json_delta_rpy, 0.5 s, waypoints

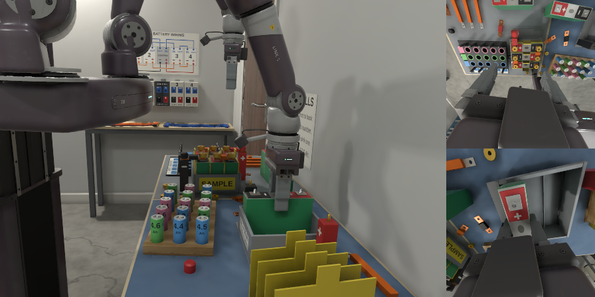R 453 13 88, 0 0 -100, 16 -99 0, 39. L 330 377 330, 0 0 -100, 0 -100 0, 94. Base. Camera 360 -661 349, -5 98 -21, 100 6 3

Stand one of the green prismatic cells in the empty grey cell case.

{"right": {"position": {"x": -1.2, "y": 0.1, "z": 0.1}, "rotation": {"roll": -0.1, "pitch": 0.0, "yaw": 0.0}, "grip": 0.57}, "left": {"position": {"x": -0.5, "y": -0.1, "z": 0.2}}, "base": {"forward": 0.1, "left": 0.0, "turn_left": 0.0}}
